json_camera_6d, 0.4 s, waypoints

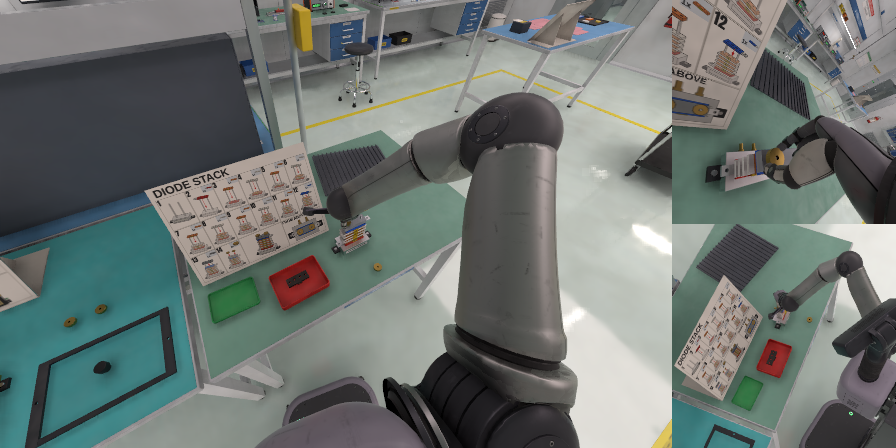R 30 -10 693, 0 62 79, 28 -76 59, 11, tips 13 22 104, 13 55 105, 6 37 56, -8 35 50. Base. Head -18 52. Camera 673, 0 -61 -79
{"arm": {"position": [0.030, -0.010, 0.693], "rotation": [-0.960, -0.220, 0.173, 0.279, -0.756, 0.591], "gripper": 0.011, "thumb": [0.013, 0.022, 0.104], "index": [0.013, 0.055, 0.105], "middle": [0.006, 0.037, 0.056], "ring": [-0.008, 0.035, 0.050]}, "base": [0.000, 0.000, 0.000], "head": [-0.315, 0.908]}

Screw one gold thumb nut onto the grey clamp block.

{"arm": {"position": [0.030, -0.009, 0.693], "rotation": [-0.456, -0.703, 0.546, 0.890, -0.357, 0.284], "gripper": 0.000, "thumb": [0.014, 0.028, 0.103], "index": [0.013, 0.051, 0.104], "middle": [0.005, 0.037, 0.056], "ring": [-0.008, 0.035, 0.050]}, "base": [0.000, 0.000, 0.000], "head": [-0.314, 0.905]}
